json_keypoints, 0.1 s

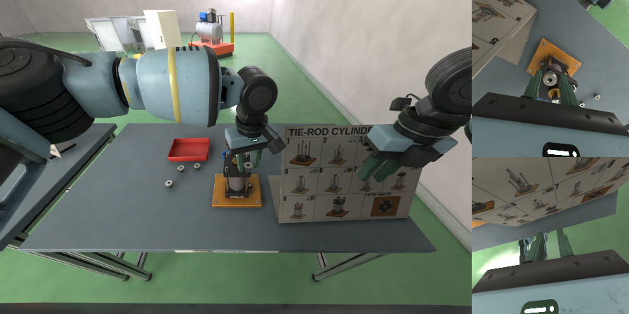R 417 -309 220, 0 1 -100, -7 -100 -1, 26. L 488 -33 176, 0 0 -100, -31 95 0, 35. Base. Head 0 45. Camera 191 0 504, 71 0 -71, 0 -100 0
{"right": {"points": [416.4, -310.5, 339.9, 418.3, -286.7, 220.1, 415.3, -332.2, 219.7]}, "left": {"points": [487.8, -32.3, 295.6, 479.1, -6.9, 175.5, 496.1, -58.7, 175.7]}, "base": [0.0, 0.0, 0.000], "head": [0.004, 0.786]}

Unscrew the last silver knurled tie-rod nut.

{"right": {"points": [416.3, -310.7, 339.7, 418.2, -286.9, 219.9, 415.2, -332.5, 219.5]}, "left": {"points": [488.1, -32.9, 295.5, 493.2, -6.6, 175.4, 482.1, -59.9, 175.6]}, "base": [0.1, -0.1, 0.000]}
